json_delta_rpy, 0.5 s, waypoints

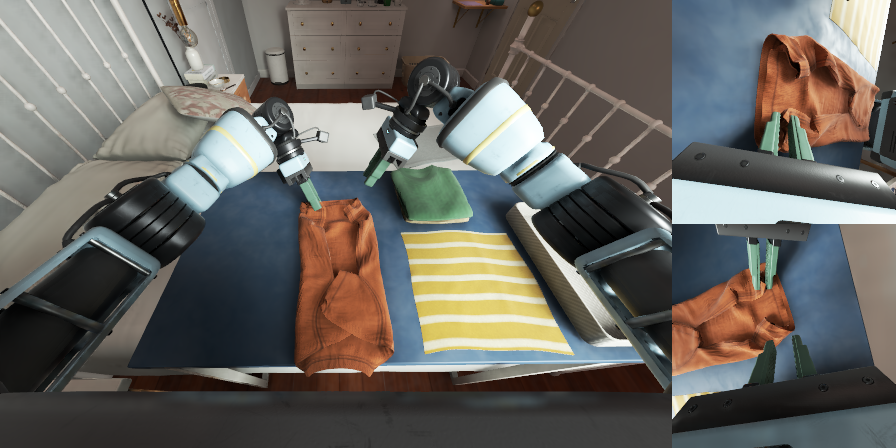R 624 -78 890, -8 43 -90, 100 -1 -10, 24. L 598 49 827, -44 -43 -79, -88 1 48, 13. Base. Head 0 52. Camera 213 0 1230, 62 0 -78, 0 -100 0

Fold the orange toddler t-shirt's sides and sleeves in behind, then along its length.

{"right": {"position": {"x": 0.6, "y": -0.2, "z": 0.0}}, "left": {"position": {"x": 2.4, "y": 0.0, "z": -0.7}, "rotation": {"roll": 0.6, "pitch": -0.5, "yaw": 0.0}, "grip": 0.02}, "base": {"forward": -0.7, "left": 0.0, "turn_left": 0.0}}
